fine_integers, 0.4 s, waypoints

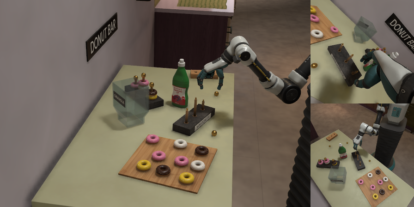R 540 -267 165, 5 -1 -100, 96 -28 5, 62, tips 15 8 124, 24 85 126, 7 85 125, -10 41 66, -22 39 59. Base. Camera 1162 1362 935, -20 -87 -45, -98 21 1
53986,-26738,16522,24873,18586,474,6245,1451,777,12414,2403,8540,12553,668,8504,12521,-955,4061,6578,-2154,3925,5938,0,0,0

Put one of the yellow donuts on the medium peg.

54176,-26399,16482,24852,18581,404,6269,1459,784,12416,2397,8520,12553,665,8523,12524,-956,4065,6535,-2056,3935,5871,5199,8286,-136
